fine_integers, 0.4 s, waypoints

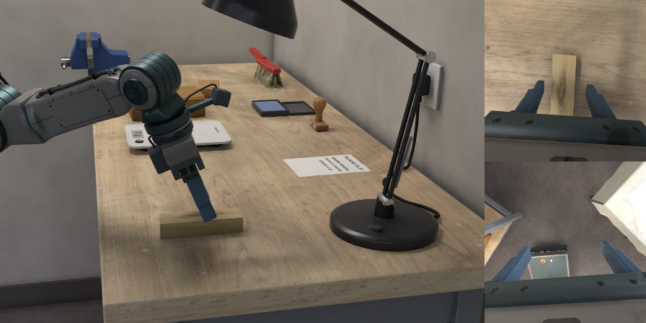R 724 -240 164, 0 0 -100, 0 -100 0, 110. L 626 402 48, 27 25 -93, 69 -73 0, 65. Camera 1202 -398 459, -51 80 -33, 84 54 1
72410,-23973,16413,31412,-9,-36,11000,62588,40165,4763,-27513,-10968,-5231,6472

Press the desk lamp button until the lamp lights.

72416,-23971,16407,31417,-9,-17,11000,70077,43536,5559,-27270,-9021,-8084,2472
